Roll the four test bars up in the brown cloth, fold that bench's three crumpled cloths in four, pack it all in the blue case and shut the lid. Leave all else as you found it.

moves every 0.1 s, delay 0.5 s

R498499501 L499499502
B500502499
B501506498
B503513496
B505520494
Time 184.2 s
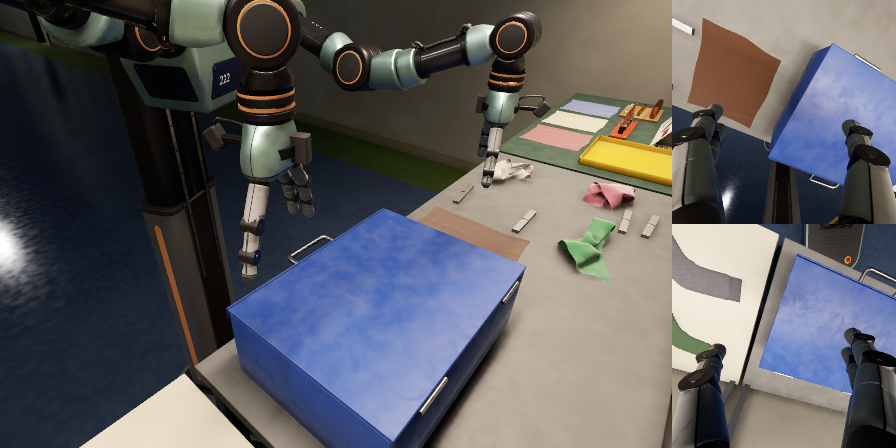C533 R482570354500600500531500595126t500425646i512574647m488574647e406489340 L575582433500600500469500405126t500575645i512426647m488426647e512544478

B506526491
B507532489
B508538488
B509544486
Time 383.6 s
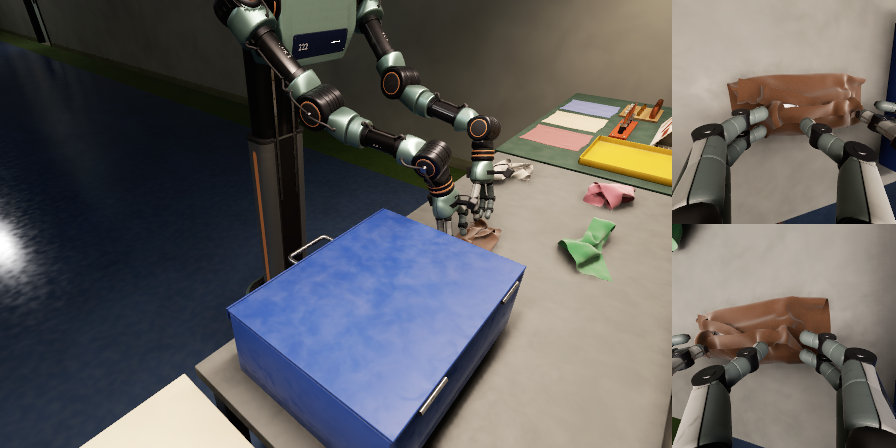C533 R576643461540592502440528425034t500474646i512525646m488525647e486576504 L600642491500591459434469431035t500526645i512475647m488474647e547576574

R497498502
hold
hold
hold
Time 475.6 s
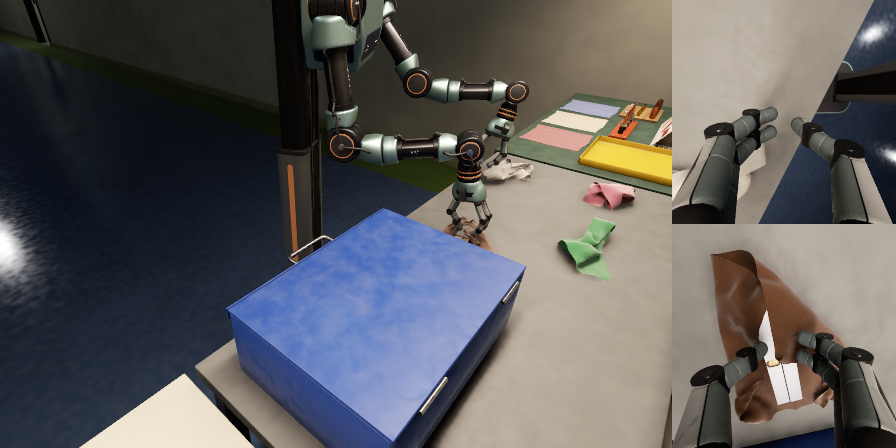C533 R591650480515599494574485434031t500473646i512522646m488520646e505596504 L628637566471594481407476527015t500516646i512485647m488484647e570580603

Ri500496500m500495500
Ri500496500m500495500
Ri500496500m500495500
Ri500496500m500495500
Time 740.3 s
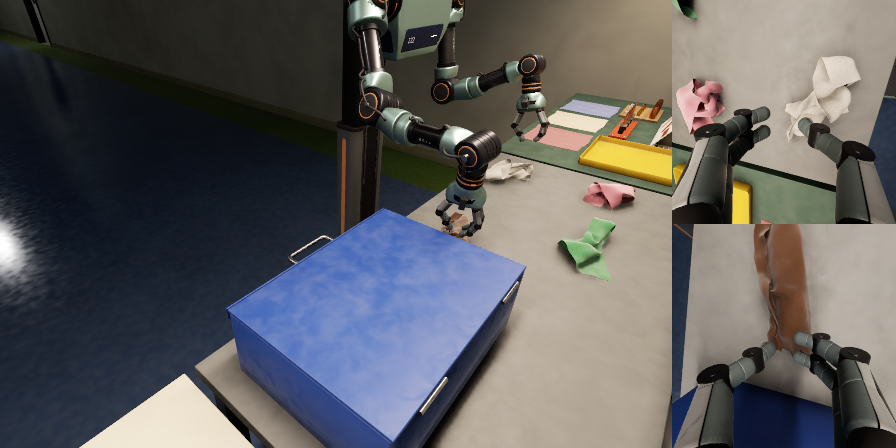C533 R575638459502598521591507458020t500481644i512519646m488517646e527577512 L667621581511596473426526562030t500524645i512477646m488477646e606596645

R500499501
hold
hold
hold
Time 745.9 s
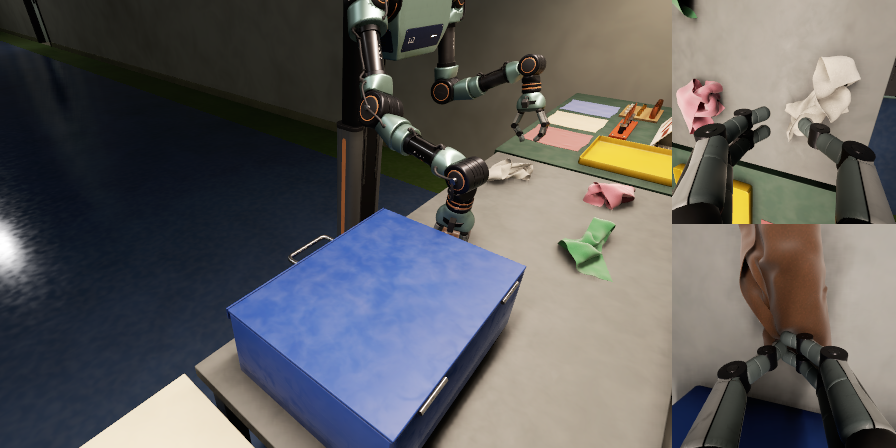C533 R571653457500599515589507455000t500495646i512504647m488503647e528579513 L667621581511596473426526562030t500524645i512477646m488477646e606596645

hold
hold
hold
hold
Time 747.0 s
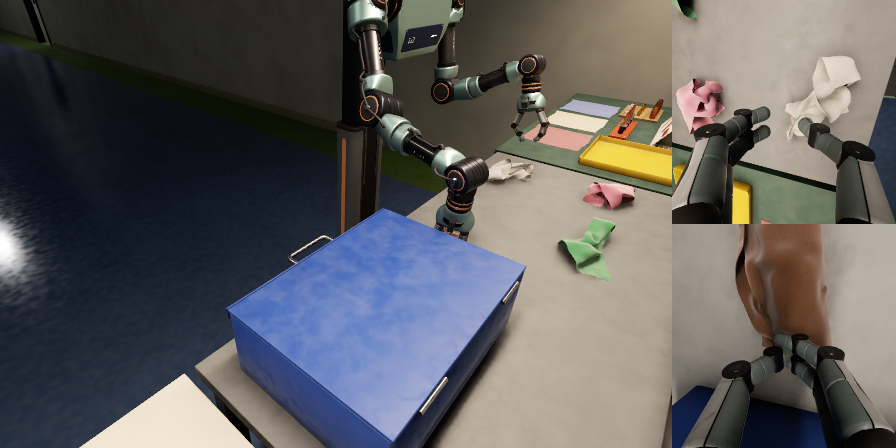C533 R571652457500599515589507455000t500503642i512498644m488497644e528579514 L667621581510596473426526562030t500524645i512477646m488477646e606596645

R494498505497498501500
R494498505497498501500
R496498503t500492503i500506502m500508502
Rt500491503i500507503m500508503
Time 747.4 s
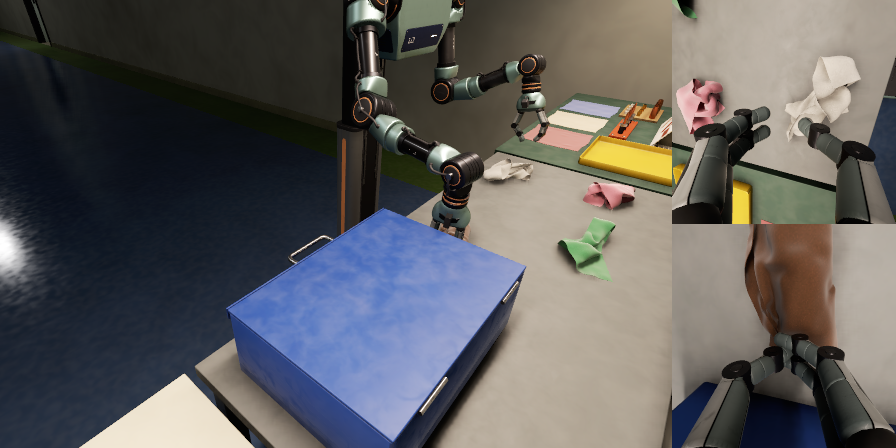C533 R568651459499599513590506457000t500503642i512498644m488497644e523581516 L667621581511596473426526562030t500524645i512477646m488477646e606596645

hold
Rt500494502m500505502
Rt500494502m500505502
Ri500505502m500506502
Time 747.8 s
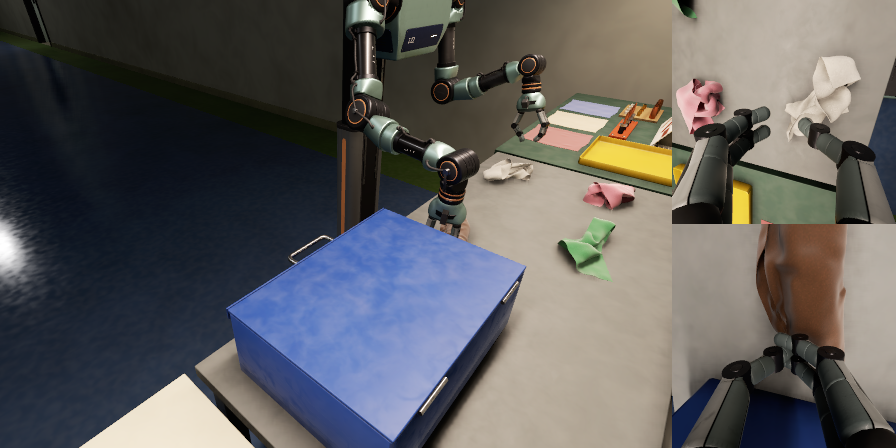C533 R566650460497600508591506459000t500503642i512498644m488497644e519583518 L667621581510596473426526562030t500524645i512477646m488477646e606596645

Rt500493502
R499499501
Rt500494501
hold
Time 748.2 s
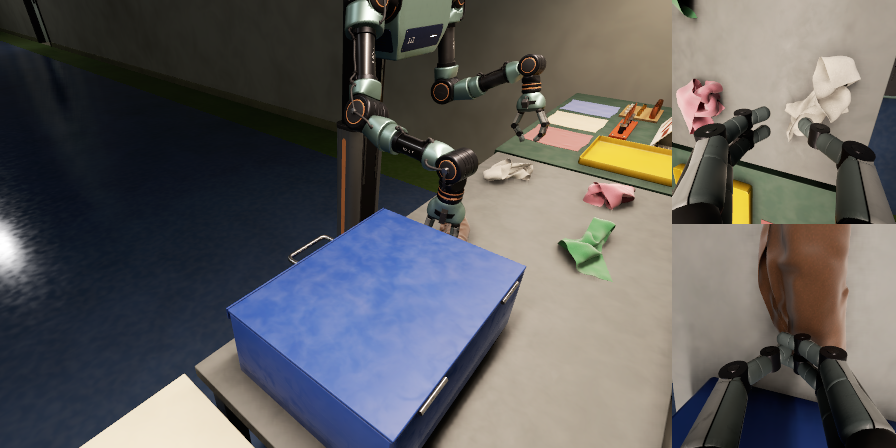C533 R566651460497600508591506459000t500500642i512501645m488500645e519583518 L667621581510596473426526562030t500524645i512477646m488477646e606596645

Rm500506502
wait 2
Rt500494501i500506502m500507503
Rm500508503
Rt500493501
Ri500507503
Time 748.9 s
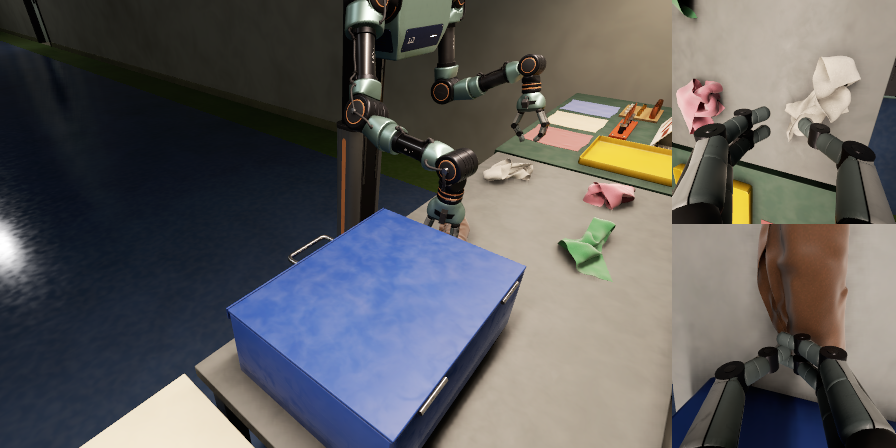C533 R566651460497600508591506459000t500499641i512500645m488499644e519583518 L667621581510596473426526562030t500524645i512477646m488477646e606596645

hold
Ri500508503
Rt500494502
hold
hold
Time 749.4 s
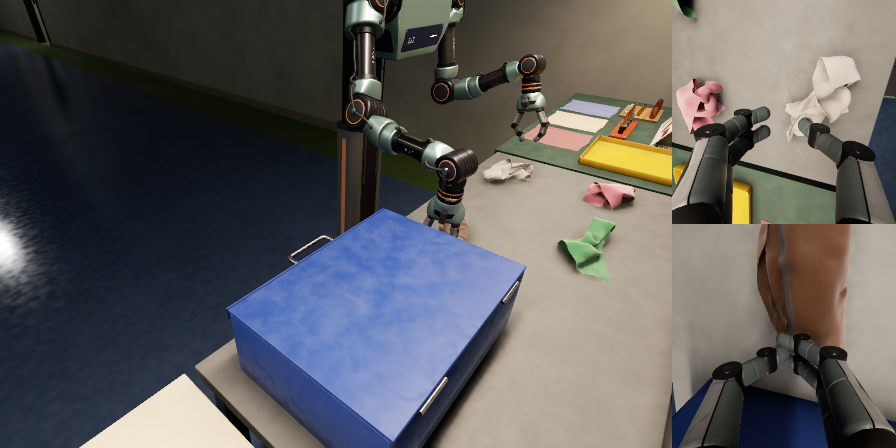C533 R566651460497600508591506459000t500498640i512500644m488499644e519583518 L667621581510596473426526562030t500524645i512477646m488477646e606596645

Ri500499500
Ri500498499
Rt500495502m500509504
R499499502t500490503i500502500m500513504
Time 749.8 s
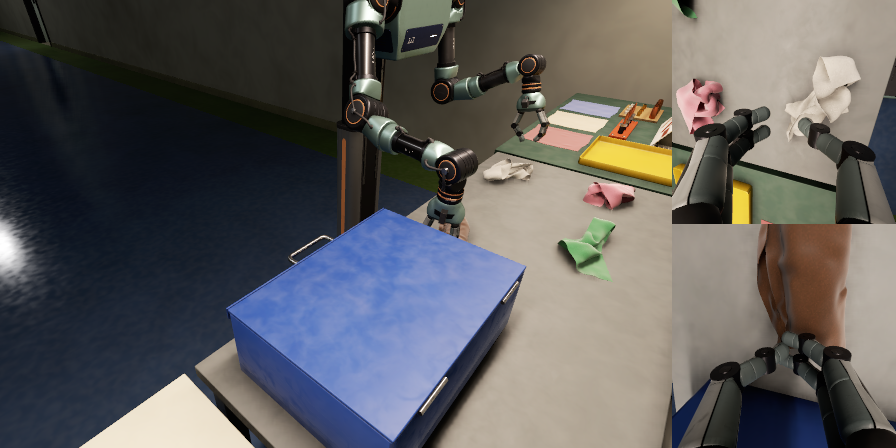C533 R566651460497600508591506459000t500496640i512507647m488499644e519583518 L667621581510596473426526562030t500524645i512477646m488477646e606596645

R498498502t500487503i500509501m500514502
R497498502t500486502i500513500m500514500
R497498502t500490502i500511500
R497498502t500495501m500505499
Rt500499501i500503500
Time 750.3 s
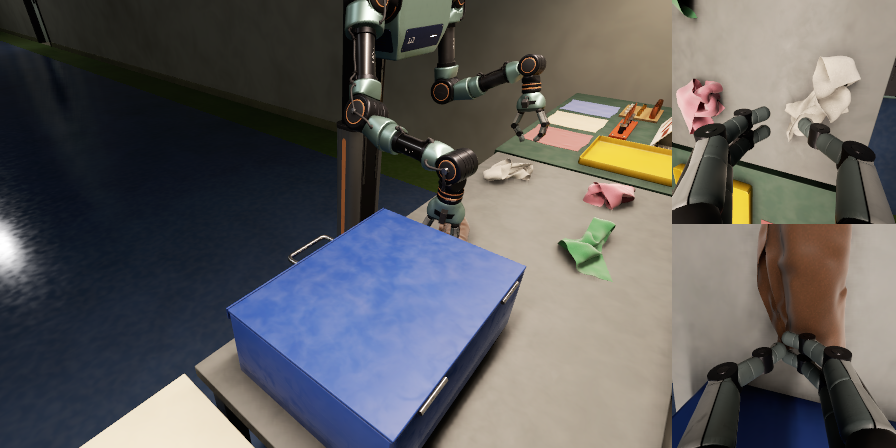C533 R566651460497600508591506459000t500491642i512506647m488507647e519583518 L667621581510596473426526562030t500524645i512477646m488477646e606596645

R498498501t500501501
Rm500499500
hold
Rt500501500i500499500
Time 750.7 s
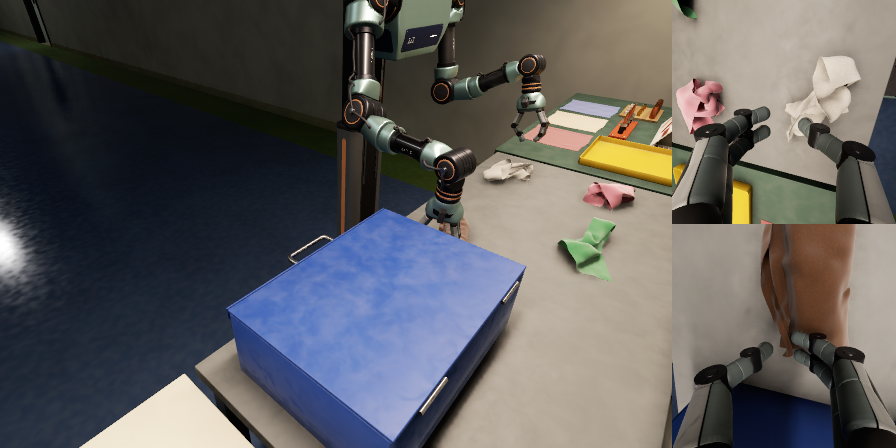C533 R565650461497600508591506459024t500478644i512518647m488520647e518583519 L667621581510596473426526562030t500524645i512477646m488477646e606596645

R500496502t500495500i500506500m500506500
R501484504500499499500t500491500i500509500m500509500
R501473509500499497500t500492500
R501473518500499494500
R501481527500498491500
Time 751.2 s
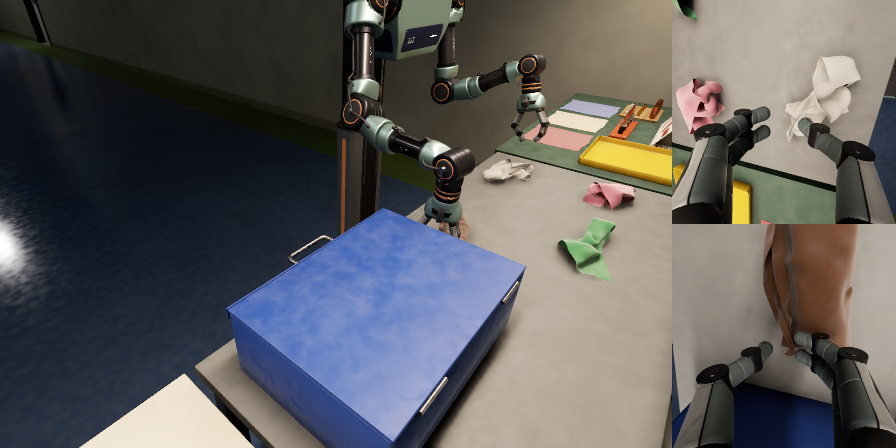C533 R564650461497600508591506459023t500479645i512519647m488519647e517583519 L667621581510596473426526562030t500524645i512477646m488477646e606596645

R503488534500498488500
R504491538500497487500
R504492539501497487500
R504492537501498488500
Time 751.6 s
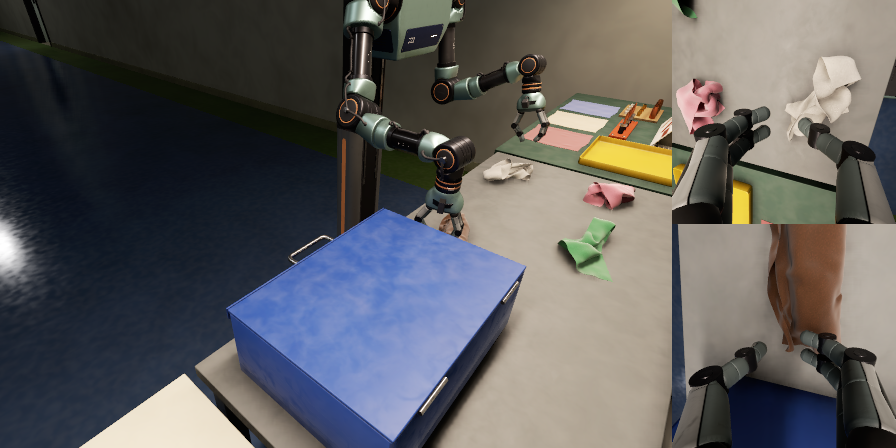C533 R565642464501600508592502460039t500471645i512527647m488528647e511583519 L668621581510596473426526562030t500524645i512477646m488477646e606596645

R502495523501499492500
R501498508
hold
hold
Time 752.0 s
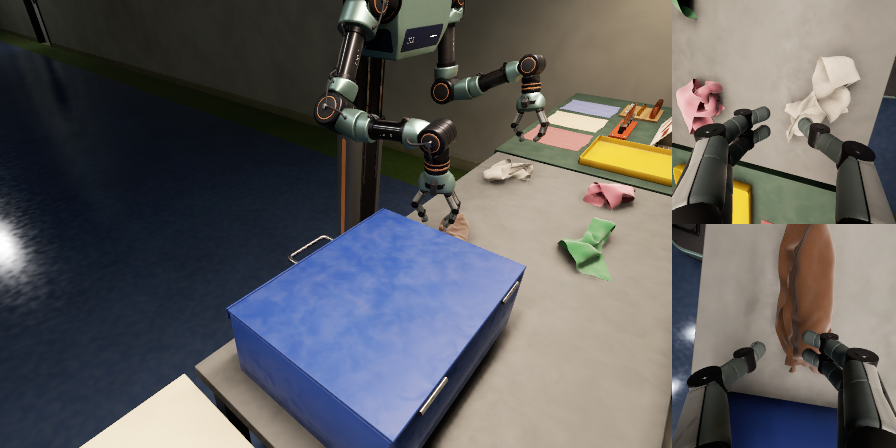C533 R567638479518598508592486464040t500471645i512528647m488528647e495583525 L667621581510596473426526562030t500524645i512477646m488477646e606596645

hold
hold
R498499502
hold
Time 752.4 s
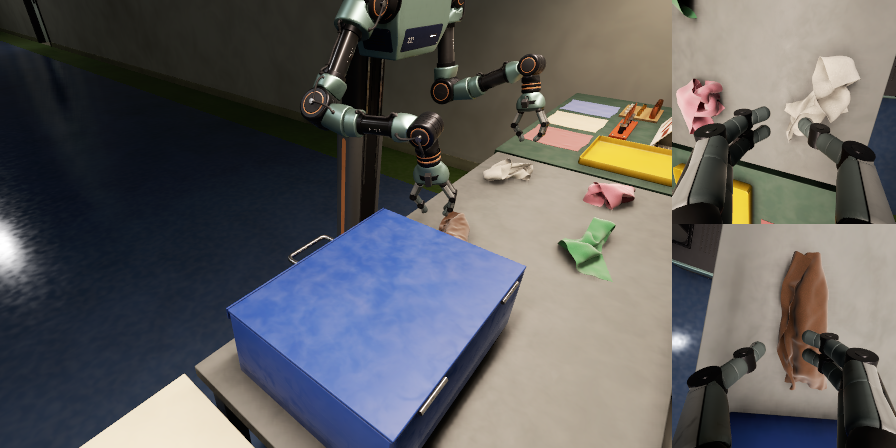C533 R568637485525596509591480465040t500471645i512528647m488528647e489581527 L667621581511596473426526562030t500524645i512477646m488477646e606596645

R499499501
hold
hold
R499499501i500501499
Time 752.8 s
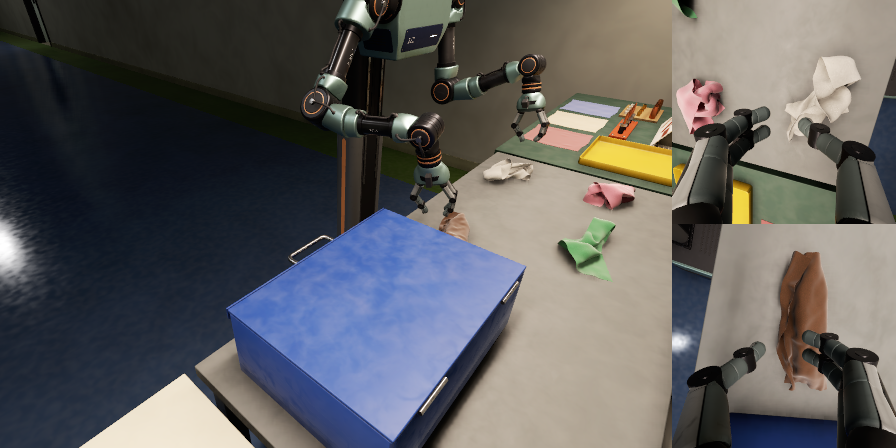C533 R567637485525596509591480465040t500471645i512528647m488528647e489581527 L667621581511596473426526562030t500524645i512477646m488477646e606596645

R497502500499500505500t500491500i500509499m500509499
R494506499498499510500t500483500i500518500m500517499
R494508499498499512500t500484500
R494508499498500512500
R494508499498500512500
R493508499498500513500
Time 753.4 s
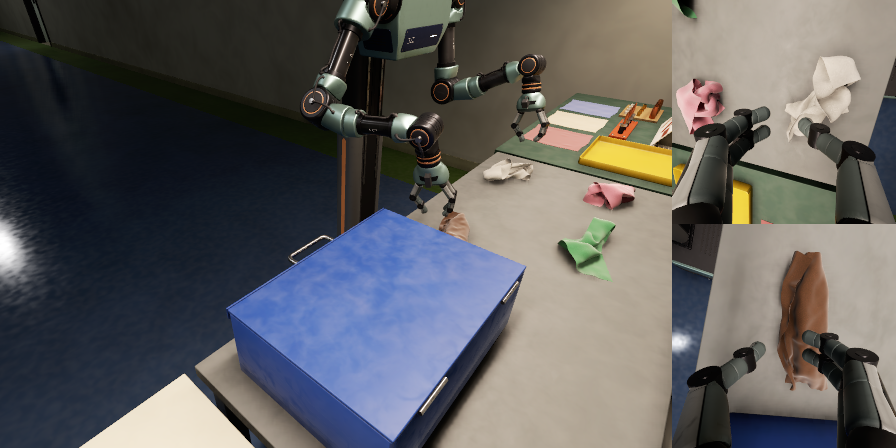C533 R567637484524597509592480465041t500471645i512528646m488528647e490582527 L667621581510596473426526562030t500524645i512477646m488477646e606596645

R493508499498499512500
R494508499499500511500
R496508499499500507500
R497509500499500505500
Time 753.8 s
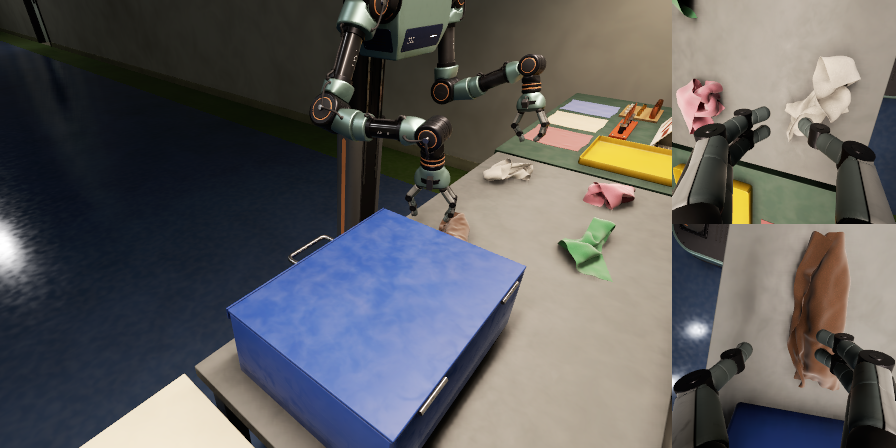C533 R564641483508599507594495466073t500454645i512545647m488544646e499587530 L668621581510596473426526562030t500524645i512477646m488477646e606596645

R498509500
R499509501
R499510501
R500510501
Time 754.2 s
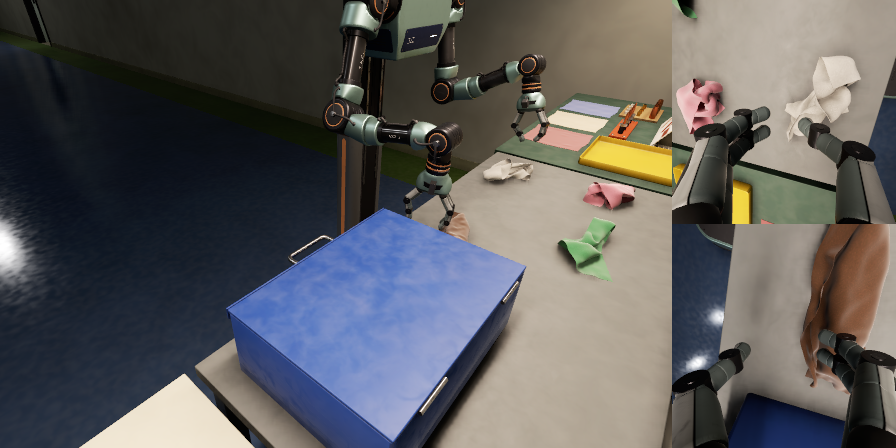C533 R561645483491600505594510466074t500454645i512545647m488545646e507590532 L667621581511596473426526562030t500524645i512477646m488477646e606596645

R500509501
R500508501
R499505501
hold
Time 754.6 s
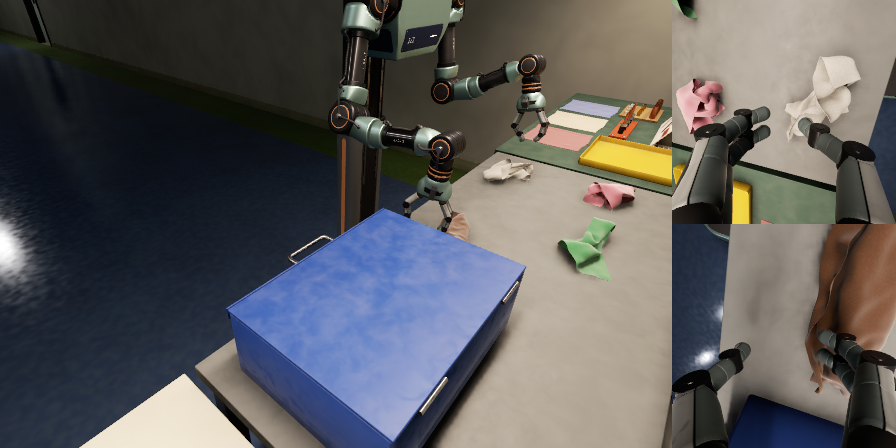C533 R561649482488599504593512466074t500454645i512545647m488545646e509590534 L667621581510596473426526562030t500524645i512477646m488477646e606596645

hold
hold
R500499504
R501500507
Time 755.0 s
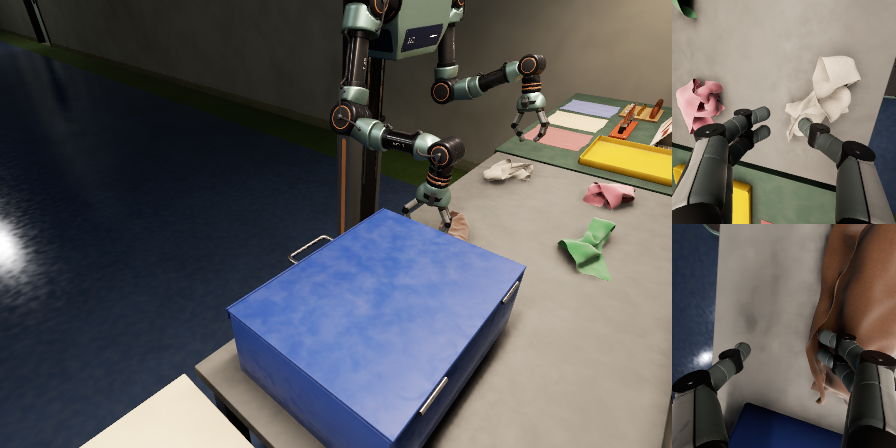C533 R561653482488599504593512466074t500454645i512545647m488545646e510591535 L667621581510596473426526562030t500524645i512477646m488477646e606596645

R502500509
R502500508
R502500508
R502500509
R501500509
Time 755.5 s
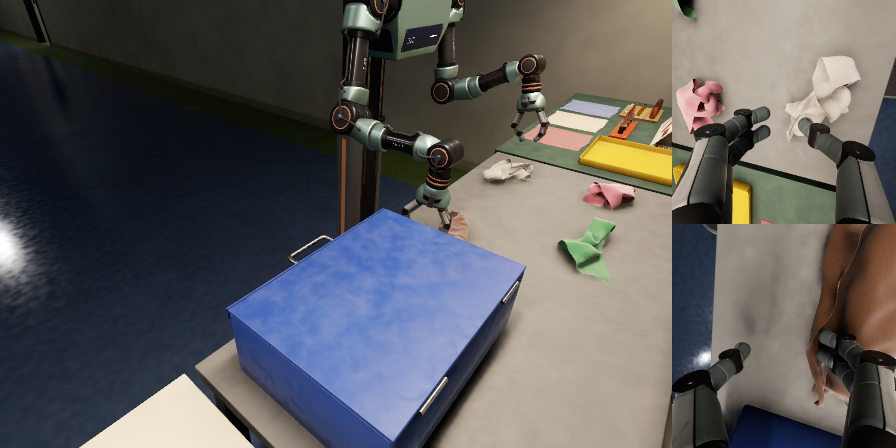C533 R561653483489599504593512466074t500454645i512545647m488545646e510591536 L667621581510596473426526562030t500524645i512477646m488477646e606596645

R501501508
R501500508
R502499508
R501499508
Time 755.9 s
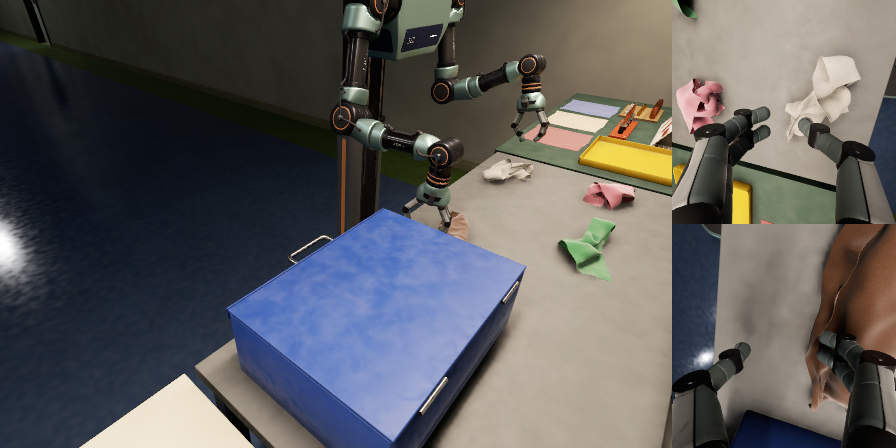C533 R562654486489599504593512466074t500454645i512545647m488545646e510592538 L667621581510596473426526562030t500524645i512477646m488477646e606596645

R501500508
R501500508
R501500509
R501499509
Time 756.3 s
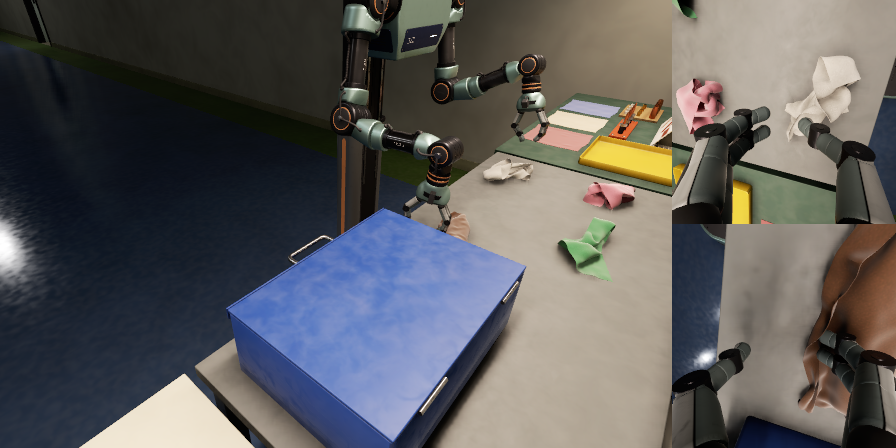C533 R562654489489599504593512466074t500454645i512545647m488545646e510593541 L667621581510596473426526562030t500524645i512477646m488477646e606596645

R501499508
R501499508
R500500508
R501500508
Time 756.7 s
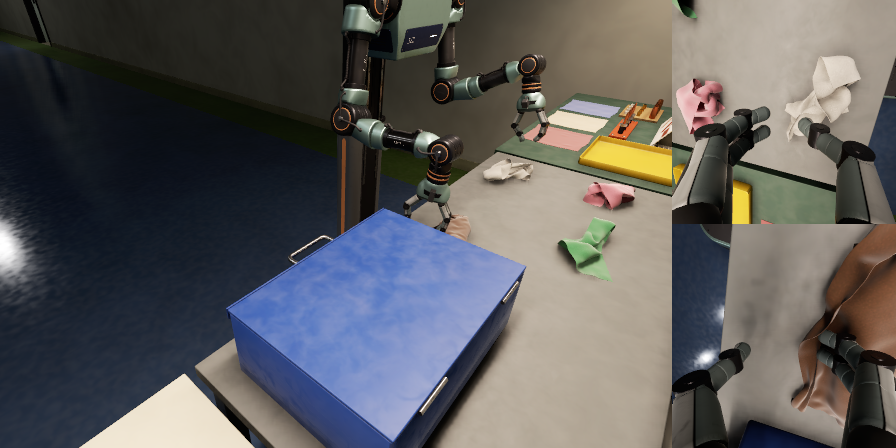C533 R563654492489599504593512466074t500454645i512545647m488545646e510594543 L667621581510596473426526562030t500524645i512477646m488477646e606596645

R501499508
R500499506
hold
hold
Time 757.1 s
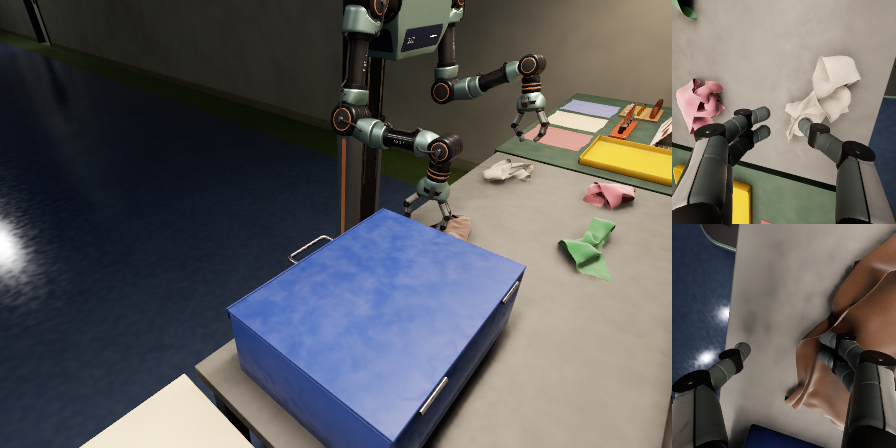C533 R564655496489599504593512466075t500454645i512545647m488545646e510594546 L667621581510596473426526562030t500524645i512477646m488477646e606596645

R500499500
hold
hold
hold
